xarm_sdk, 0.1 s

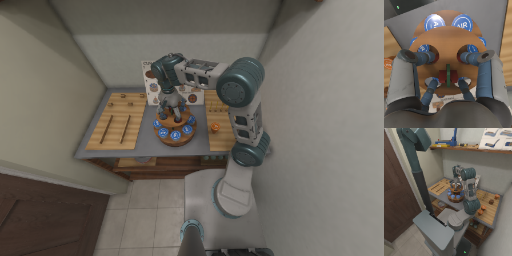R 468 255 192, 6 0 -100, 87 49 5, 85, tips 0 -52 157, 51 0 158, 0 51 157, -51 0 157. Base. Camera 10 162 730, 54 -1 -84, -2 -100 0
arm.set_servo_cartesian([468.0, 255.0, 192.0, 177.1, 1.9, 119.5])
arm.set_gripper_position(448)
arm.move_thumb(0.0, -52.3, 157.1)
arm.move_index(50.9, 0.0, 157.5)
arm.move_middle(0.0, 51.2, 157.4)
arm.move_ring(-50.9, 0.0, 157.5)
base.move(0.0, 0.0, 0.0)

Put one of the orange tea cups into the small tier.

arm.set_servo_cartesian([468.0, 255.1, 203.9, 177.2, 2.0, 119.5])
arm.set_gripper_position(507)
arm.move_thumb(0.0, -57.4, 156.9)
arm.move_index(58.8, 0.0, 157.3)
arm.move_middle(0.0, 57.3, 157.3)
arm.move_ring(-58.8, 0.0, 157.3)
